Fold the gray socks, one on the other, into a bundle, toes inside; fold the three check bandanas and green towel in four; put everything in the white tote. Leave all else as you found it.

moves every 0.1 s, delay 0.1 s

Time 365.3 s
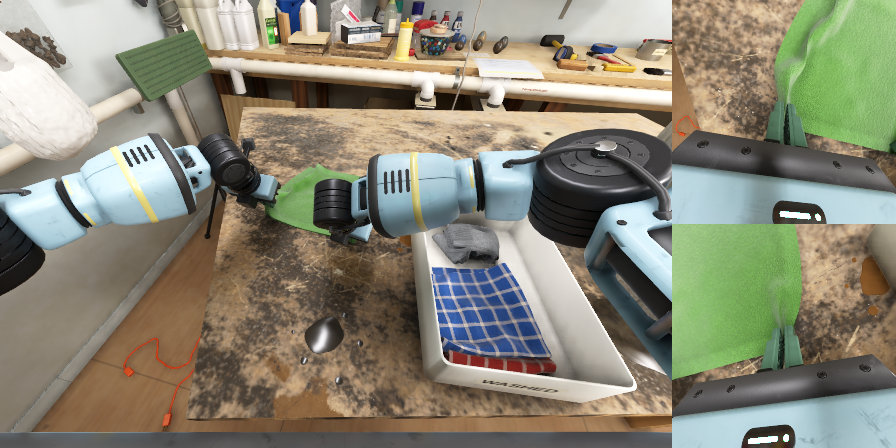C547 R510619352520586546592500460005e566542303 L456610374513588545596500474004e398555293 E500547

hold
R502504500500500500497
hold
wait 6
R501498500499499500500 L500496500
R500490499498499500500 L499492499
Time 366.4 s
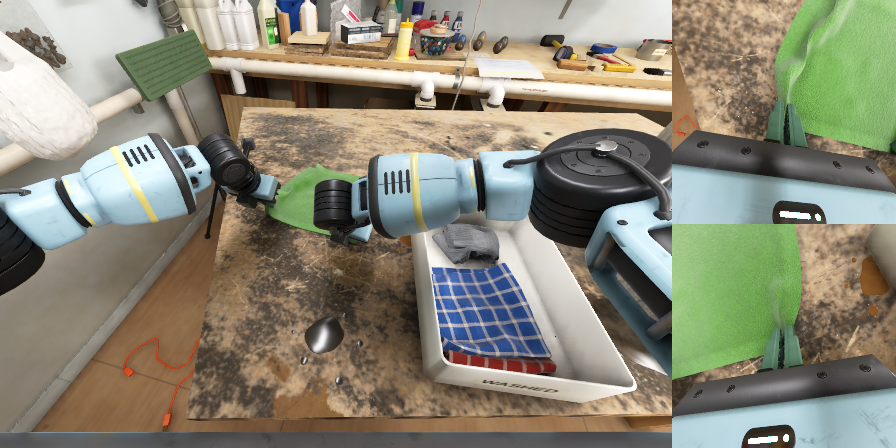C547 R510618352520586546592501460004e567542302 L456610373513588545596500474004e398554292 E500547

R499480500498498500500 L499487497499500500500
R499474500498497500500 L499484496
R499472500498497501500 L498481496499499501500
R499472500498497501500 L498481495
R499473499497496500500 L498480494498499501500
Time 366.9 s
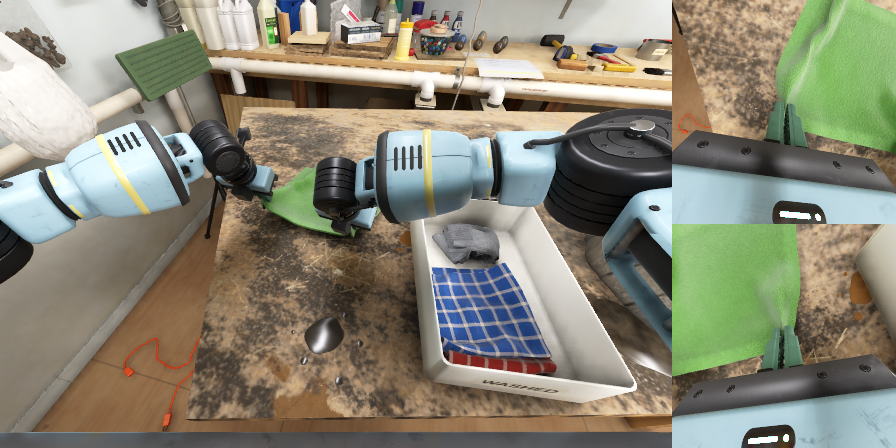C547 R509607352517588544593500464004e569534302 L455602372512589544597500475004e396550292 E500547

R499473498497496500500 L498479492497498501500
R499473497497496501500 L497476491497497501500
R500472497496495501500 L497475490497497500500e497484499
R500472496496495501500 L497474490497497500500
R500472496497495501500 L497474489497497501500
